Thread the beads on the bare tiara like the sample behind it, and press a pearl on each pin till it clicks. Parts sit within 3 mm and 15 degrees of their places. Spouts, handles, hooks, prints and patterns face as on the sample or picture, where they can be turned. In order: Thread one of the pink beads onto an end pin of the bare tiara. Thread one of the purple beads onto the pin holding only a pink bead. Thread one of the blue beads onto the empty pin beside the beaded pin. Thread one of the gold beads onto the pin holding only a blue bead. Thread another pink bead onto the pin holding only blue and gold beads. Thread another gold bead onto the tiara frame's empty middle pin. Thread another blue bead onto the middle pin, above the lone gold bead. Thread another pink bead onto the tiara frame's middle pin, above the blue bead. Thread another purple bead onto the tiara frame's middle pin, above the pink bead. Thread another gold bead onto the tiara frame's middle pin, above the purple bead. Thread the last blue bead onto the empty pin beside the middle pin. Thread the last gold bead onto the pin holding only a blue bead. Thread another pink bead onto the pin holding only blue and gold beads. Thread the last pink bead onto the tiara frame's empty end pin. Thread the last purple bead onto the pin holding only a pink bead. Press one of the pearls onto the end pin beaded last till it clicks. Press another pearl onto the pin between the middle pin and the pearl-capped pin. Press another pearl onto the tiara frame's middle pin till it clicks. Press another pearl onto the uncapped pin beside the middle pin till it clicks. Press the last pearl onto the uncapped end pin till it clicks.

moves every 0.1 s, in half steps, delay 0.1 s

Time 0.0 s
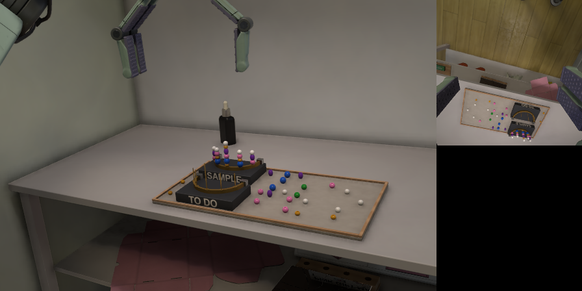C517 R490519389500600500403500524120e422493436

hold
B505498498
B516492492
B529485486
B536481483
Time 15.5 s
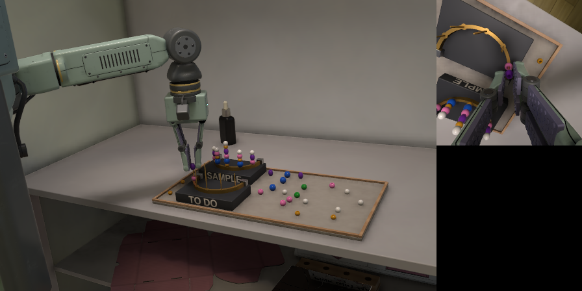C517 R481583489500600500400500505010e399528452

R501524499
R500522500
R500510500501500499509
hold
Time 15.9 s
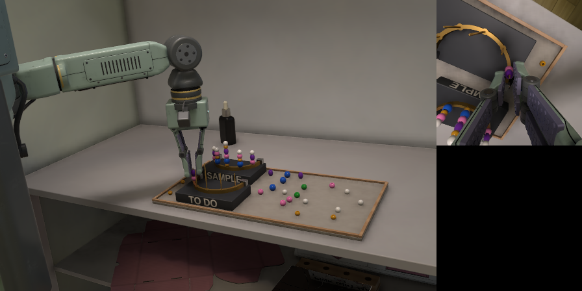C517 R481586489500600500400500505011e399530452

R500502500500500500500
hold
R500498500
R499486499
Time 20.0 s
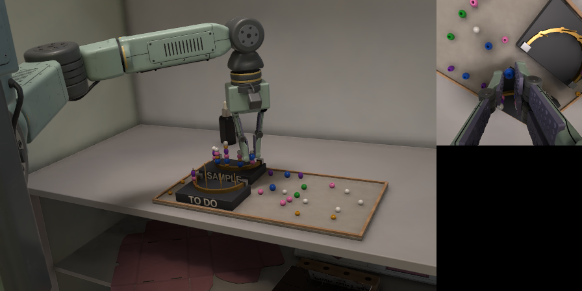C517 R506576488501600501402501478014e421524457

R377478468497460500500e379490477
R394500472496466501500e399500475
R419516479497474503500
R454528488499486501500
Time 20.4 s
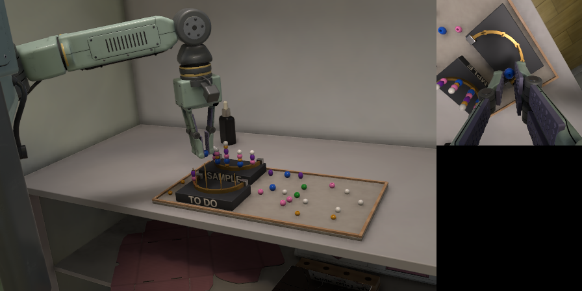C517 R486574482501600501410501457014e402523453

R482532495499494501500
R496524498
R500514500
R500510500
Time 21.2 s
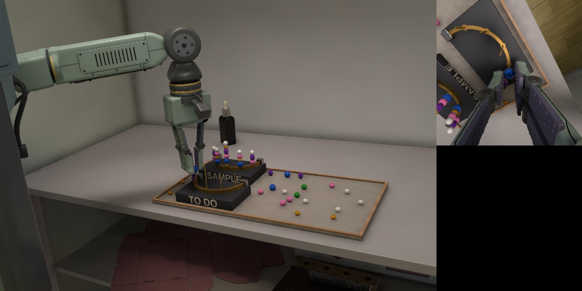C517 R482581481500600500412500453014e397526451

R500512500
R500524500
R500534500
R500534500
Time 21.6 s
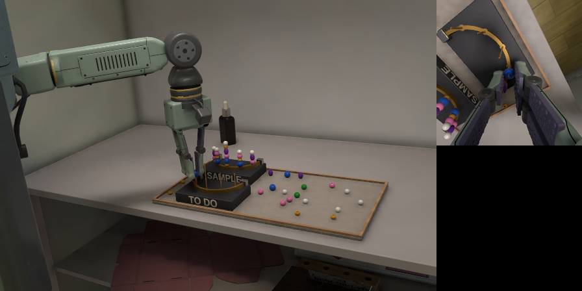C517 R482584481500600500412500453014e397528451

R500526500
R500514500500500500510
R499504501500500500505
hold
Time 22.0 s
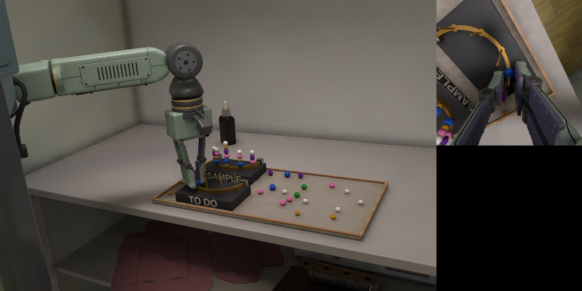C517 R482589481500600500412500453015e396530452

hold
R500496500
R501484499
R500468500
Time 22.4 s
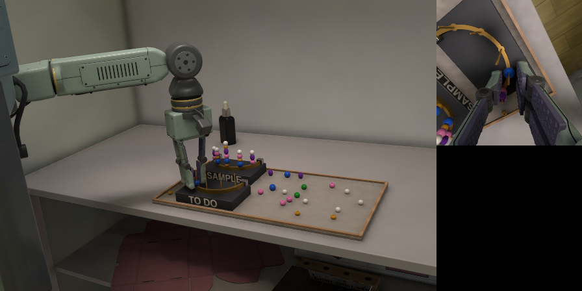C517 R482588481500600500412500453019e396530452

R501448501
R503438500500500500497
R513442494
R526456484
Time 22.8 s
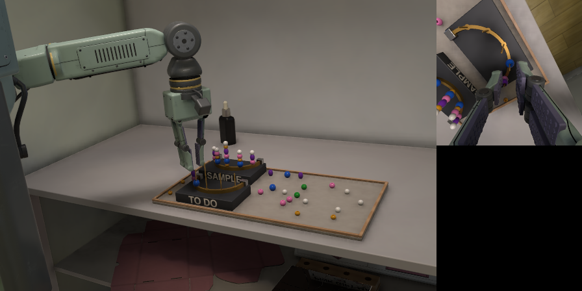C517 R482577481500600500412500453017e397525451

R550476471
R573492459
R595502447
R605508443
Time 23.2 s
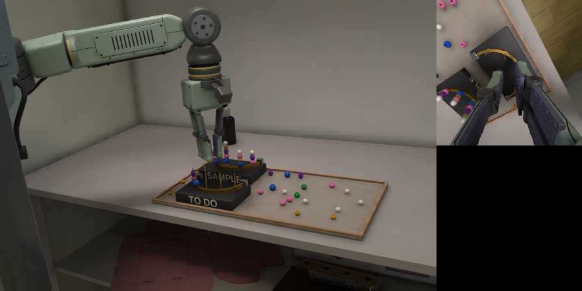C517 R497573473500600500412500453016e409521455

R614526438
R611548438
R601566444e593534508
R588572451e583540503
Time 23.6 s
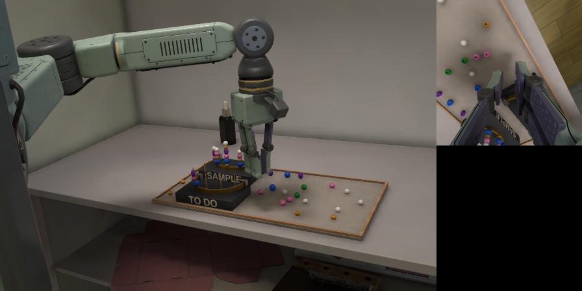C517 R518580461499600500412499453016e426522457

R564562464e559536500
R541544477
R520524490
hold
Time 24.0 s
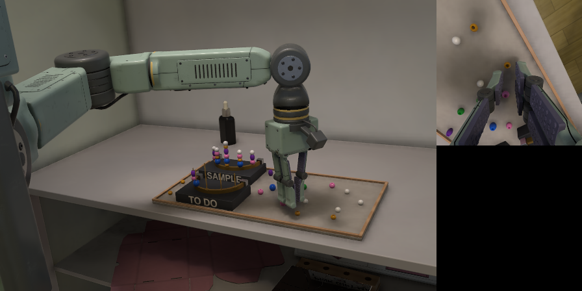C517 R530592454499600500412499453016e440529457

R500500500
hold
hold
R501502501
R501504501
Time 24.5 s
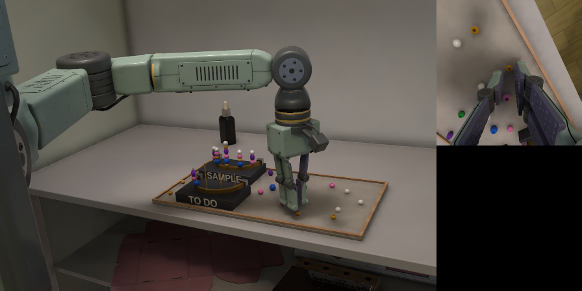C517 R531592454500600500412500453016e440530457

R500510500
R500514500
R500518500
R500518500
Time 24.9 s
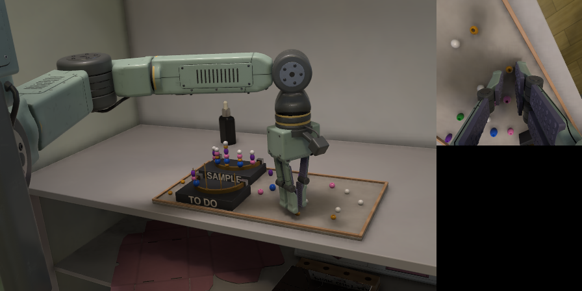C517 R531594454500600500412500453016e440531457

R500514500
R500508500500500500492
R500504500
hold
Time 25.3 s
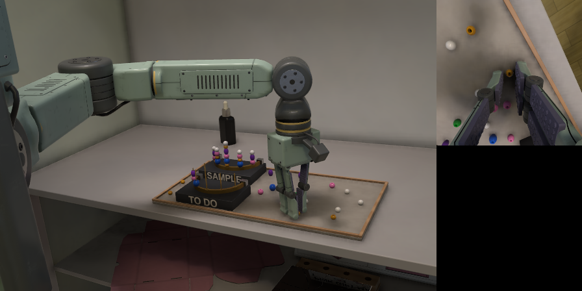C517 R531597454500600500412500453014e441532457

hold
R499498501
R490484504
R477464513
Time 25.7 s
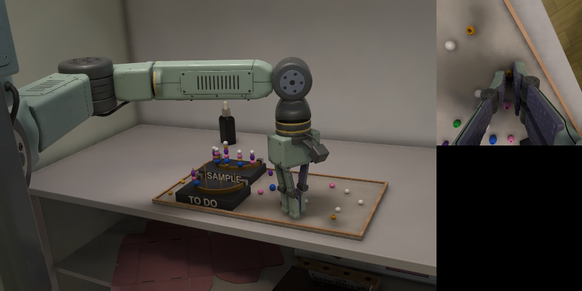C517 R530597454500600500412500453010e440532457

R452438527
R428422540
R407418552
R394424558
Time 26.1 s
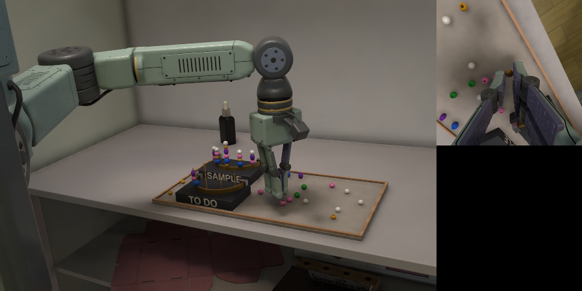C517 R519583461500600500412500453010e426524457

R386446562
R385470563
R393488561
R409498552
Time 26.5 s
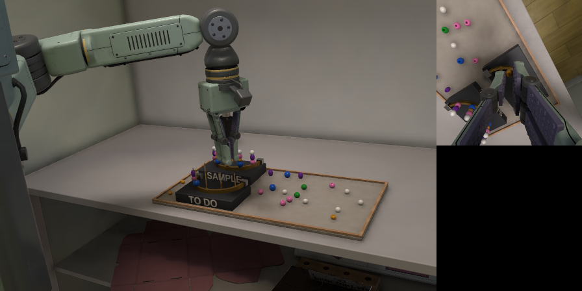C517 R498573472501600500412500453010e409521455

R434512535
R456522523
R479530513
R494530505
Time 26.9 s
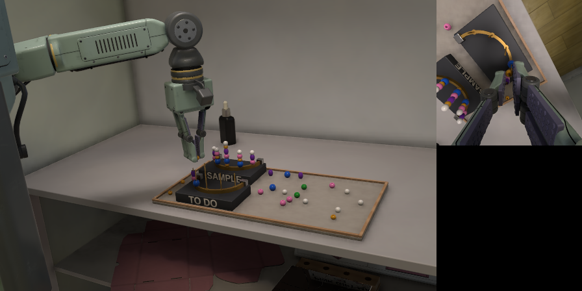C517 R482575481500600500412500453010e397522451

R501522499
R501514499
R500510500
R500510500
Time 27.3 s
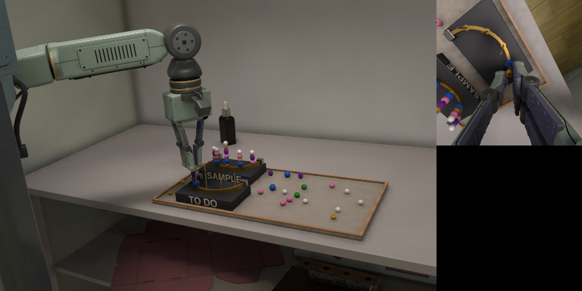C517 R482580481500600500412500453010e397525451

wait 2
R500500500
hold
R500502500
R500508500
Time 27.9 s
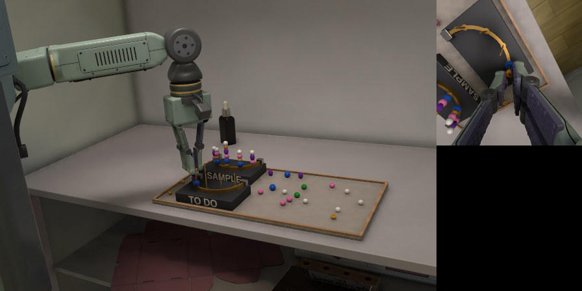C517 R482581481500600500412500453010e397525451

R500514500e499516501
R500518500
R500520500
R500518500
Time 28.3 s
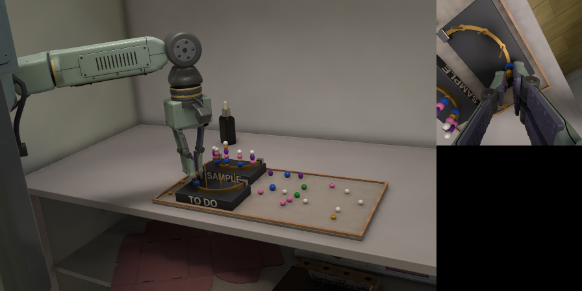C517 R482584481500600500412500453010e397528452

R500510500500500500508
R500504500
hold
hold
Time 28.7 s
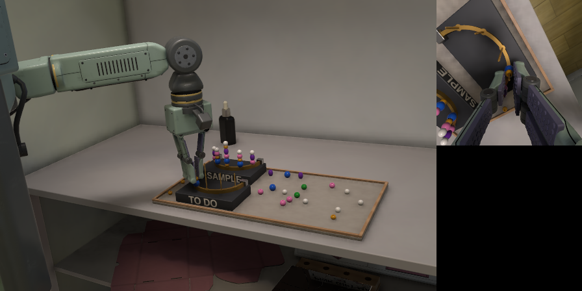C517 R482586481500600500412500453016e397529452

R500498500
R500484500
R500466500
R501448499
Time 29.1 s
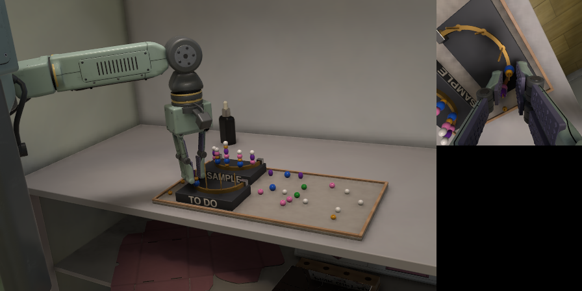C517 R482585481500600500412500453018e397528452

R506442500
R523454501
R547474501
R574488501
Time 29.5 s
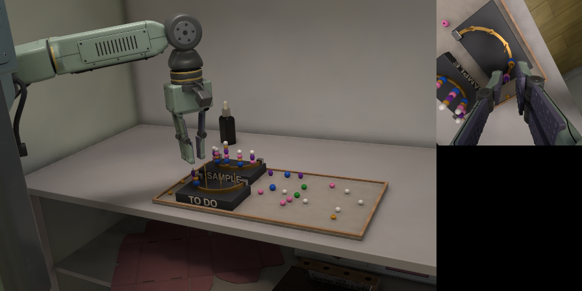C517 R485574481500600500412500453018e402522453

R593496502
R612500502
R624502504
R634502503
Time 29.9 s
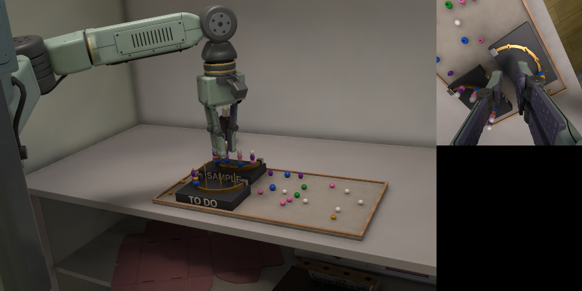C517 R502573482500600499412499453018e417521456

R634504503
R636522501
R626544502
R613566503
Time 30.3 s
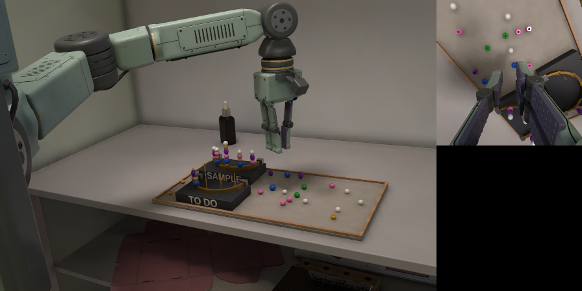C517 R531575482499600499412499453018e446522456

R595576504503500497500
R565566503
R542548502
R521526503
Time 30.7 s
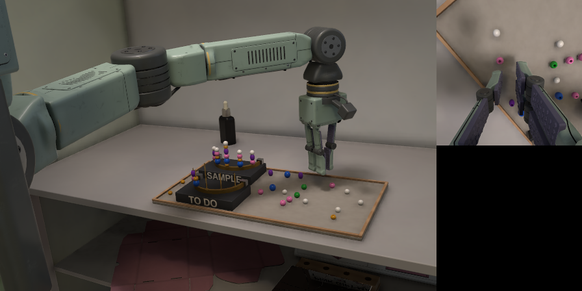C517 R551589482500600499412499453018e467529450

hold
hold
hold
R500502500
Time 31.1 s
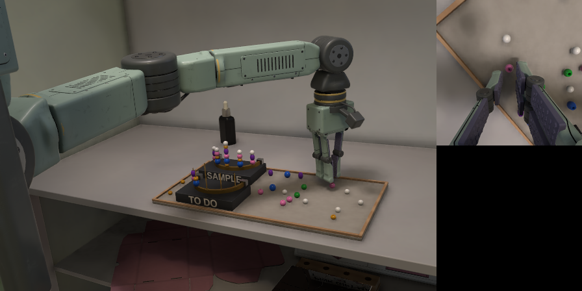C517 R554592483500600500412500453018e470531448

R500504500
R499510501
R500514500
R500518500
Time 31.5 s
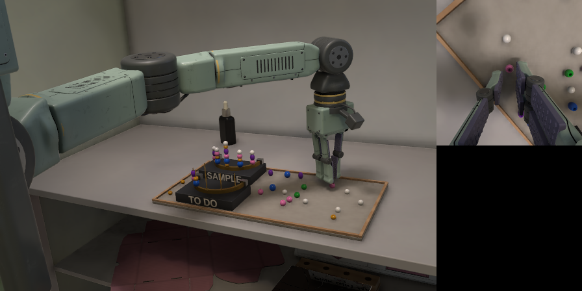C517 R554593483500600500412500453018e470531448

R500520500
R500516500
R500508500500500500492
R500502500
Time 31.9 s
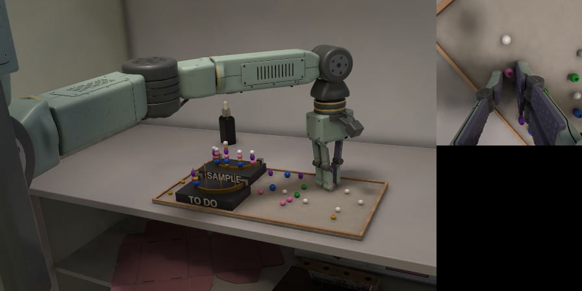C517 R554597483500600500412500453018e470533448

hold
hold
R497498500
R484482501
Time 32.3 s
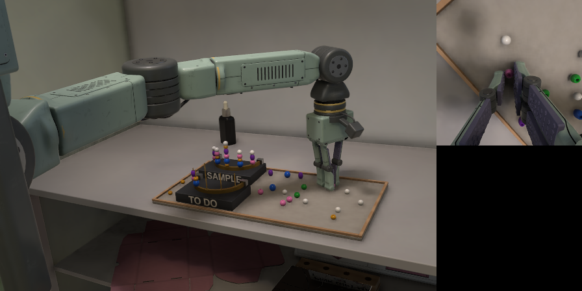C517 R554597483500600500412500453012e470533448

R467462500500500500497
R441434500
R415418498
R391414499
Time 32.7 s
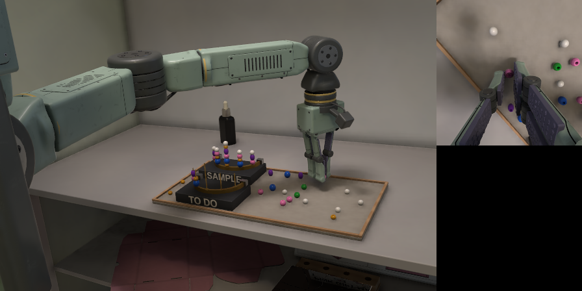C517 R547589482500600500412500453012e462529452

R377426498
R366450497e368478514
R361476496e365498506
R360492497e367502496
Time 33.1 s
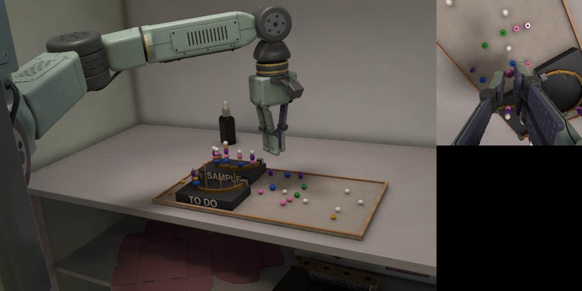C517 R522574482501600501412501453012e435521457

R367498499
R383500498
R395502497
R422510497
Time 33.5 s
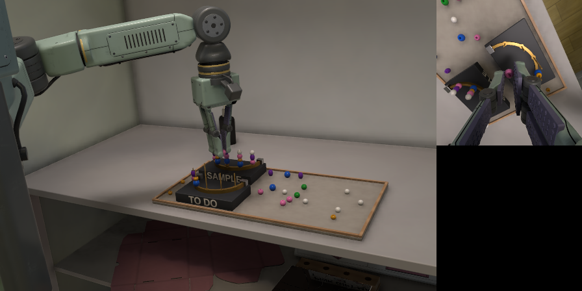C517 R491573481501600501412501453012e403522453

R446520500
R473528500
R490532501
R500524500
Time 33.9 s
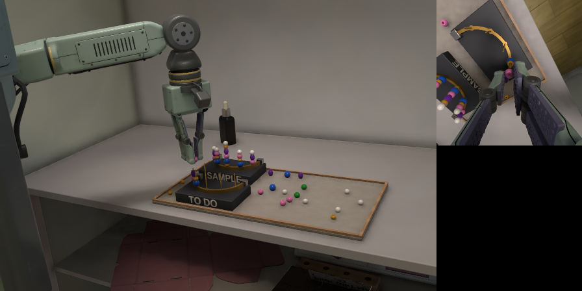C517 R482577481501600500412501453012e396525451

R501514499
R501510499
R500510500
R500508500
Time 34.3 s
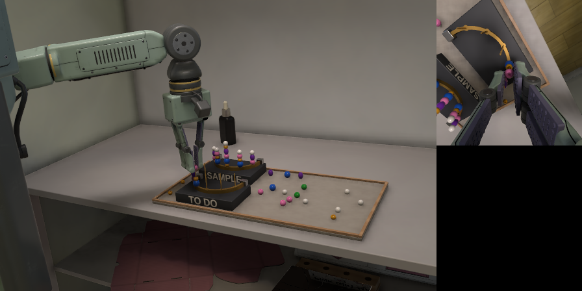C517 R482581481500600500412500453012e397526451

hold
hold
hold
R500508500
R500516500
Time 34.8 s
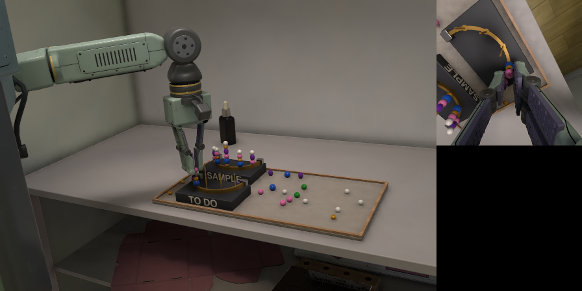C517 R482581481500600500412500453012e396526451

R500516500
R500510500500500500507
hold
hold
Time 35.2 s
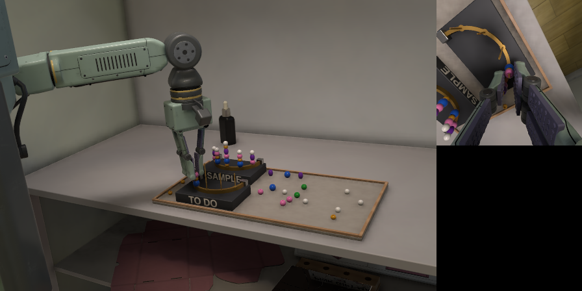C517 R482584481500600500412500453014e396527451

hold
R500498500
R500484500
R501468501
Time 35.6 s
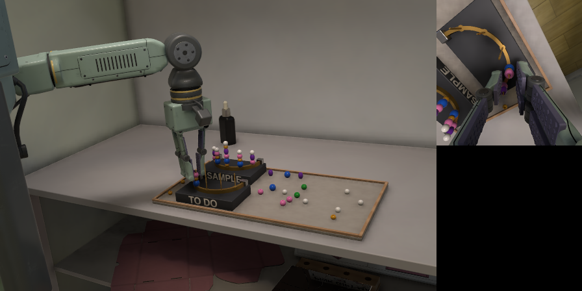C517 R482584481500600500412500453019e396527451

R503454500500498500500
R509450495500496500497
R525462486500490500500
R545480475500484500500
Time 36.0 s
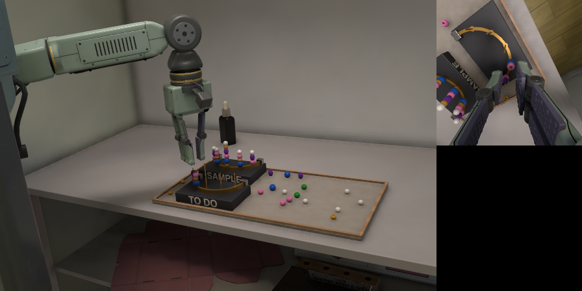C517 R483574480500600500413501451016e397523451

R569494463500474500500
R585498453500468500500
R602500446500462500500
R611500441500458500500
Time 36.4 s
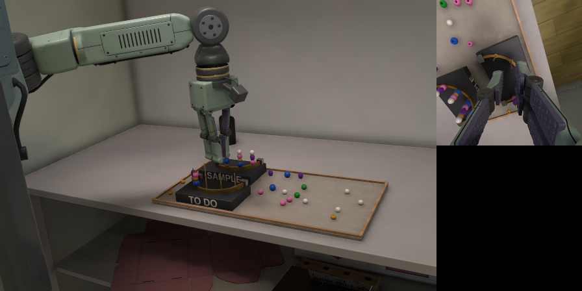C517 R498573472500600500424500435016e408520454

R618502437500456500500
R615506437500456500500e609496504
R614524438501456499500e608510500
R606546442500458497500
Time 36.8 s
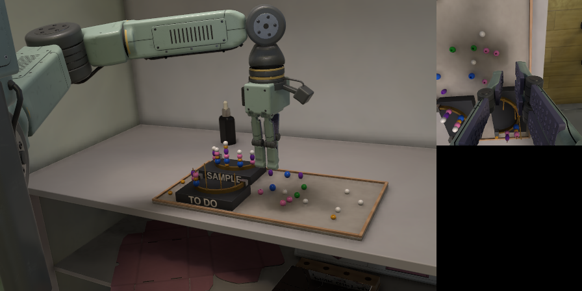C517 R523574459499600500449500414016e431517456

R595566450500464497500
R579572459501470499500
R557564470501478499500
R535546482500486497500
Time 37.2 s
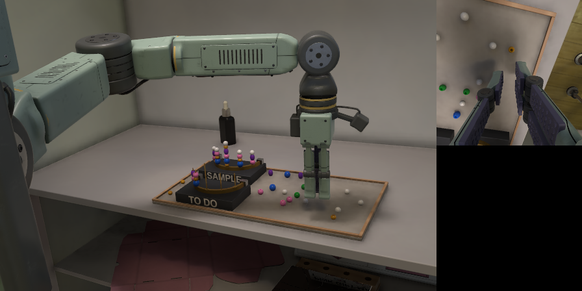C517 R542587448499600500472500404016e451523455

R515526492
R504508499499498499500
hold
R500500500500500500500
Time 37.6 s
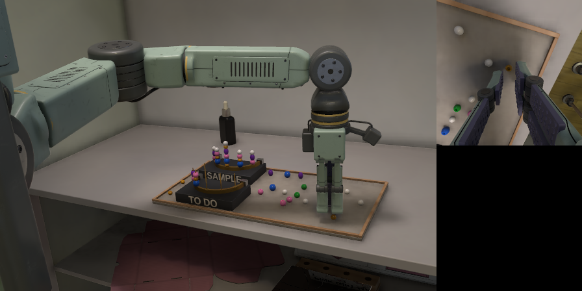C517 R545592447500600500476500403016e456526454

hold
R500502500
R499504501
R499508501
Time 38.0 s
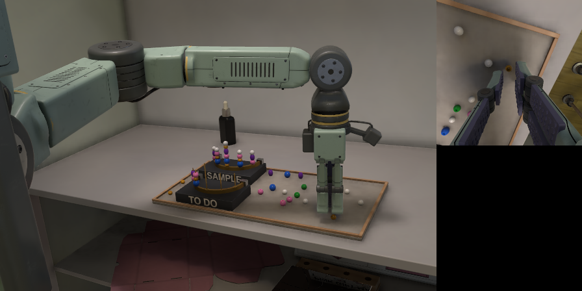C517 R546592447500600500476500403016e456526454

R499514501
R500518500
R500520500
R500516500
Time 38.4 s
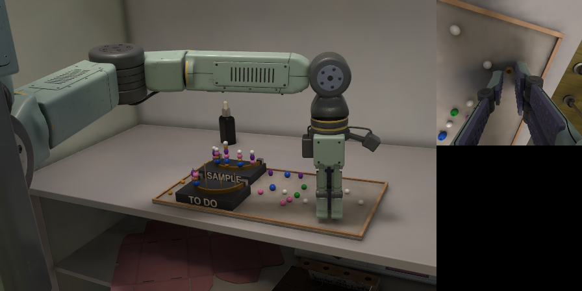C517 R545596447500600500476500403016e456528454

R500508500500500500493
hold
hold
hold
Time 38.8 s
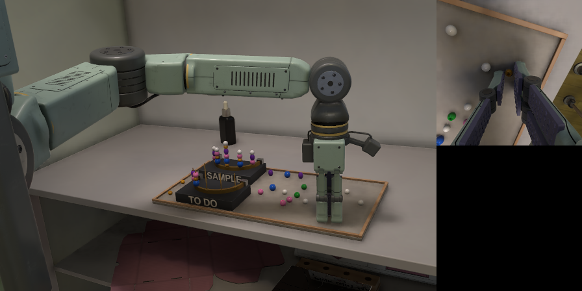C517 R545597447500600500476500403010e456528454

R499498501
R487484506500502500500
R472464514500504500497
R448440526500506500500
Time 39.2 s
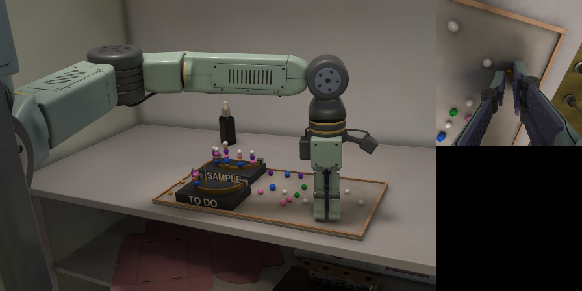C517 R543593448500600500475500403010e453526455

R424424536500508500500
R404418546500510500500
R391422552500512500500
R385446555499514501500
